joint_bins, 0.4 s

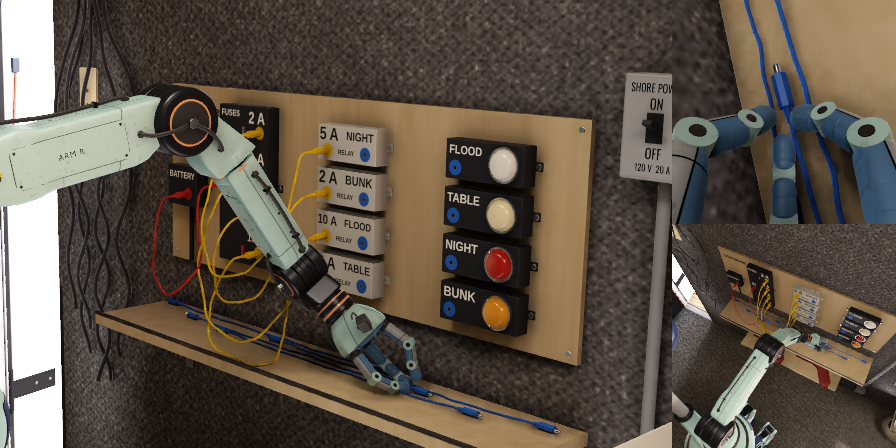R joints -7 61 74 93 -38 127, 691 -65 18, 51 -54 -67, -46 49 -74, 14, tips 0 -15 147, 13 7 146, -13 8 146. Torso joints 246. Base. Camera -320 -1475 583, 52 84 -18, 85 -52 2

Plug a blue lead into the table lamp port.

128 131 126 127 128 129 2 128 135 128 123 125 128 133 124 128 128 128 128 128
